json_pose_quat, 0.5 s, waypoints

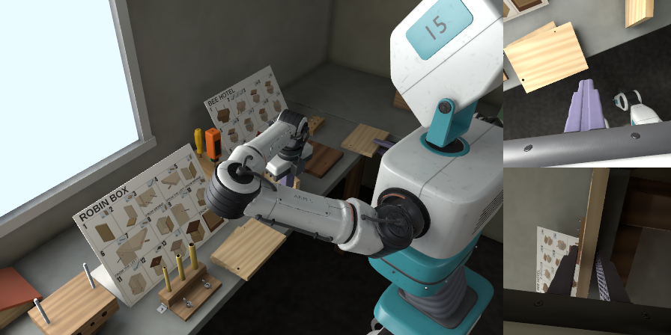R 517 -546 9, 99 17 0, 0 0 -100, 29. L 385 153 231, 12 -11 -99, -5 -99 10, 0. Base. Camera -192 797 985, 59 -53 -61, -67 -74 -1
{"right": {"position": [0.517, -0.546, 0.009], "rotation": [0.540, -0.541, 0.456, -0.456], "gripper": 0.029}, "left": {"position": [0.385, 0.153, 0.231], "rotation": [0.053, 0.996, -0.024, 0.062], "gripper": 0.000}, "base": [0.000, 0.000, 0.000]}

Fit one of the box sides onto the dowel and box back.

{"right": {"position": [0.514, -0.547, 0.027], "gripper": 0.001}, "left": {"position": [0.385, 0.154, 0.231]}}
